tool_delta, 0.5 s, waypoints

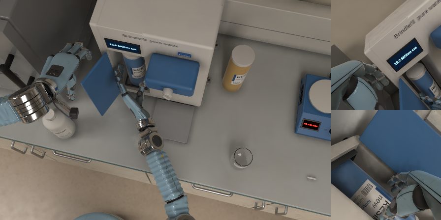R -102 1150 496, 54 -2 84, -84 3 55, 81, tips 17 85 124, 27 182 113, 7 183 125, -13 182 115, -39 172 84. L -266 908 408, 0 100 0, -23 0 -97, 108, tips 16 -23 126, 25 -155 127, 6 -155 127, -11 -156 122, -28 -156 103. Camera 1337, -2 95 32, 100 2 0

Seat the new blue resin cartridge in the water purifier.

R500455426505500500501t500499500i500500500m499501498r499500498l500501499 L501500500500500500500
